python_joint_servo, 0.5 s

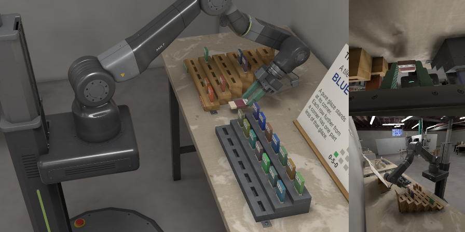R joints -11 70 50 7 103 11, 581 66 874, -68 -2 -73, 1 -100 2, 35. Torso joints 487. Base. Camera 88 -1206 1802, 14 79 -59, 98 -20 -3
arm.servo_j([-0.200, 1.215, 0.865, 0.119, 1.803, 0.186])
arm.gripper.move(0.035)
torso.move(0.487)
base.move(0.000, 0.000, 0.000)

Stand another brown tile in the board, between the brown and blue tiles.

arm.servo_j([-0.252, 1.079, 1.021, -0.016, 1.608, 0.262])
arm.gripper.move(0.000)
